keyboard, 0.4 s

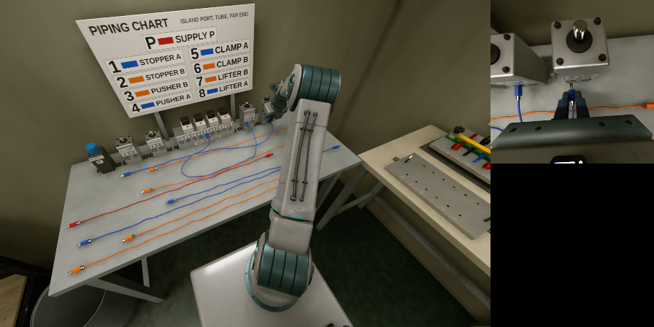R 122 574 790, -19 90 40, 91 0 42, 12. Base. Head -24 49. Camera 638, 0 76 65, 100 0 0

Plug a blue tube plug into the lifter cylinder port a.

> a4 w7 x11
